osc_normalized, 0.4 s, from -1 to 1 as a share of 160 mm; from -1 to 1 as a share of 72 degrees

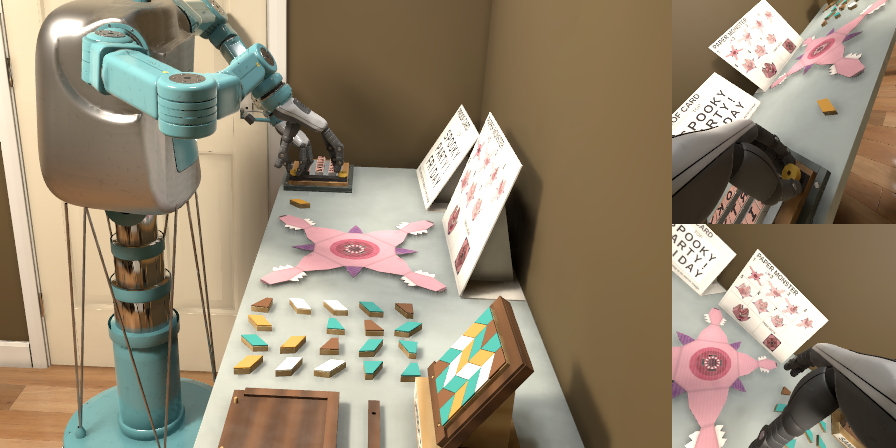R 419 -182 257, 0 0 -100, 100 0 0, 96, tips 15 -12 123, 21 106 124, 4 106 125. L 339 392 53, -1 0 -100, -91 42 1, 18, tips 14 -28 125, 24 -61 126, 6 -61 125. Base. Camera 534 -1653 733, -3 92 -38, 100 5 3

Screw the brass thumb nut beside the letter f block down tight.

[0.000, 0.000, 0.000, 0.000, 0.000, 0.000, -1.00, 0.000, 0.000, 0.000, 0.000, 0.000, 0.000, 0.000, 0.000, 0.000, 0.001, 0.004, 0.000, 0.006, 0.000, -0.161, 0.95, 0.000, 0.000, 0.000, 0.000, 0.000, 0.000, 0.000, 0.000, 0.000, 0.000, 0.000, 0.000]
